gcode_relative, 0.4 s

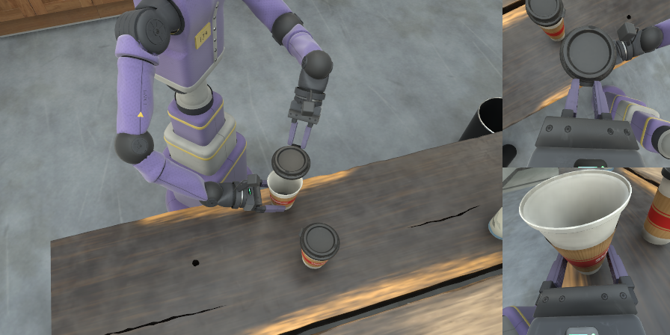R 408 -204 832, 78 56 -28, 59 -81 0, 59. L 411 -128 985, 12 -63 -76, -98 -18 0, 21. Camera 590 -650 1746, -27 45 -85, 87 49 -1

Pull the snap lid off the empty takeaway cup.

T1 G91 G1 X-11.6 Y-58.3 Z11.6 A0.1 B-0.3 C-15.1 S56.6
T2 G91 G1 X2.7 Y0.5 Z-22.1 A0.1 B0.1 C3.6 S0.0
